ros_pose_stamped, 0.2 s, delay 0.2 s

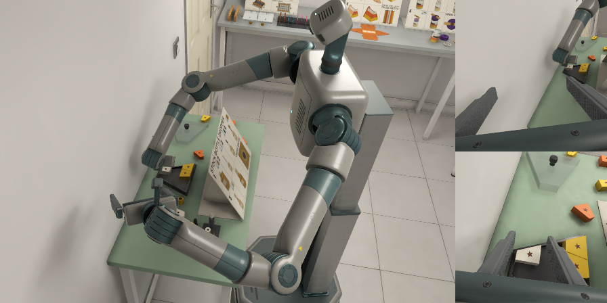R 624 -222 64, -14 -68 -72, -98 20 0, 58. L 669 324 459, 34 -81 -48, -94 -32 -11, 128. Base. Camera 522 1122 1350, -10 -73 -67, -99 9 5
right_pose: {position: {x: 0.6239, y: -0.2220, z: 0.0636}, orientation: {x: 0.586, y: -0.719, z: 0.238, w: 0.289}}
right_gripper: {position: 0.0578}
left_pose: {position: {x: 0.6693, y: 0.3243, z: 0.4587}, orientation: {x: 0.683, y: -0.524, z: 0.441, w: 0.255}}
left_gripper: {position: 0.1280}
base: {forward: 0.0000, left: 0.0000, turn_left: 0.000}

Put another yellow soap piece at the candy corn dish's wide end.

right_pose: {position: {x: 0.5932, y: -0.3237, z: 0.0777}, orientation: {x: 0.703, y: -0.630, z: 0.245, w: 0.221}}
left_pose: {position: {x: 0.6692, y: 0.3235, z: 0.4589}, orientation: {x: 0.683, y: -0.524, z: 0.441, w: 0.254}}
